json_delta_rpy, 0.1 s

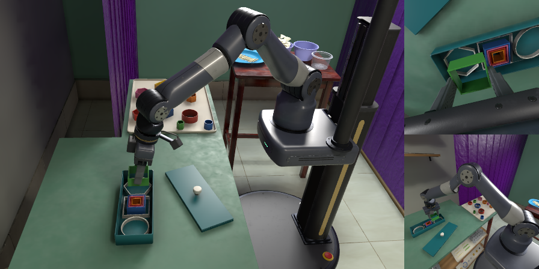R 624 283 87, 21 -1 -98, 0 100 0, 57. Base. Camera 581 1075 754, -14 -82 -56, -99 13 6

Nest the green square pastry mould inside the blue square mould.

{"arm": {"position": {"x": 0.8, "y": 17.0, "z": -4.5}, "rotation": {"roll": -0.3, "pitch": 0.2, "yaw": -0.4}, "grip": 0.44}}
